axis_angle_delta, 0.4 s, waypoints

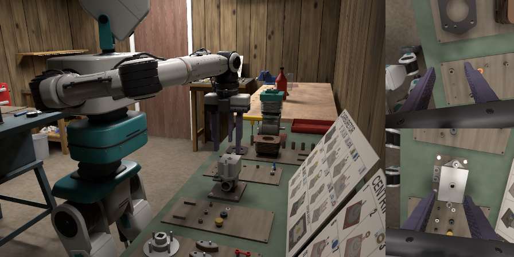R 471 8 153, 0 0 -100, 100 3 0, 56. L 372 264 96, 0 0 -100, 100 3 0, 58. Base. Camera 732 -864 480, -38 88 -28, 92 39 -3

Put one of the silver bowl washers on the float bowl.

right position: -1.3 -9.0 -0.3; rotation: 0.64 0.76 -0.07 0.4; gripper: 2.8
left position: 0.0 0.0 0.0; rotation: 0.18 -0.98 -0.05 0.1
base: 0.0 0.0 0.0
